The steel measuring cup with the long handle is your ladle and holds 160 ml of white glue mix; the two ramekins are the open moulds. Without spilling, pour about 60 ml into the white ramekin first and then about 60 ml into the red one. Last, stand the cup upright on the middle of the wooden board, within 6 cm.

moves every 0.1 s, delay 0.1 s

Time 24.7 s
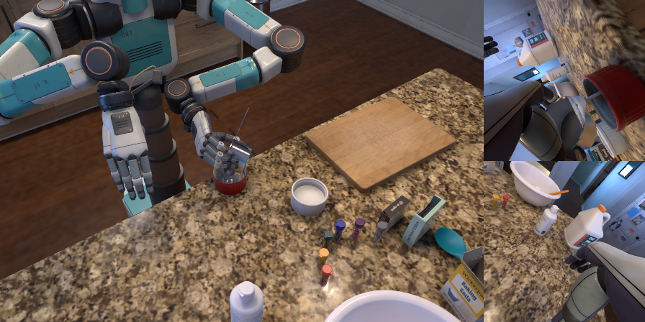C545 R448643384500600501531501405093t515490622i521603619m504605623r487606620l472601598e360618401 L494666417592530475526499597070t516495623i521405622m503415623r488418620l472417606e528635489

hold
hold
hold
L500499500500500501500
L501499500501500503500
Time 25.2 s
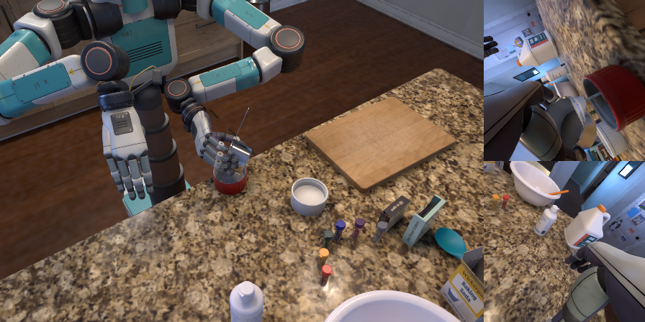C545 R448643383500600501531501405093t515490622i521603619m504605623r487606620l472601598e360618401 L494666417592530476526499597070t516495623i521405622m503415623r488418620l472417606e528635489

L502498500502500506500
L503497500502500509500
L503496499503500511500
L504497499504500512500
L504497499503500513500
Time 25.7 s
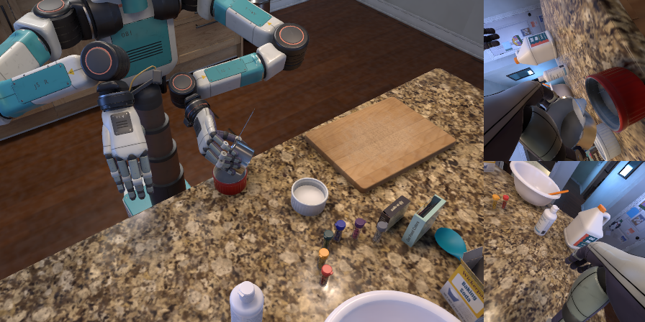C545 R448643383500600501531501405093t515490622i521603619m504605623r487606620l472601598e360618401 L495666417587544477526499597070t516495623i521405622m503415623r488418620l472417606e531634493

L503498500502500511500
L502498500502500507500
L502498500502500505500
L502498500501500505500
L501499500501500505500
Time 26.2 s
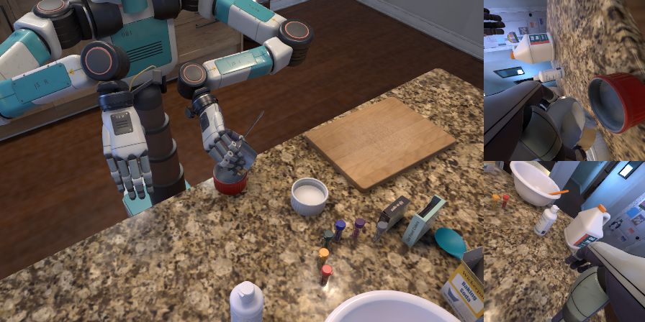C545 R448643383500600501531501405093t515490622i521603619m504605623r487606620l472601598e360618401 L497665417578559480526499597070t516495623i521405622m503415623r488418620l472417606e534634497

L501499500501500504500
L501499500501500505500
L502499500502500507500
L503499500503500510500
L504499499504500513500
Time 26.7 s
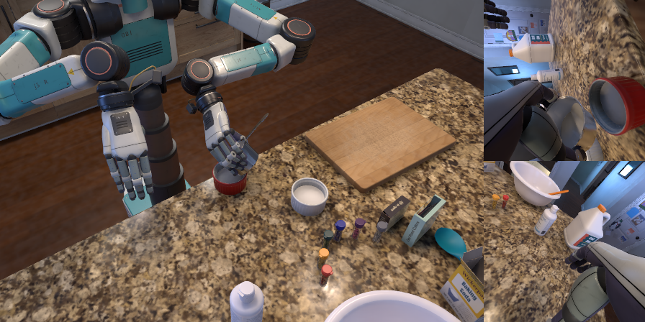C545 R448643383500600501531501405093t515490622i521603619m504605623r487606620l472601598e360618401 L497666417572566481526499597070t516495623i521405622m503415623r488418620l472417606e535634499

L504499499504500514500e507495510
L504499499504500514500
L503499500504500515500
L503499500503500514500
L502499500503500511500
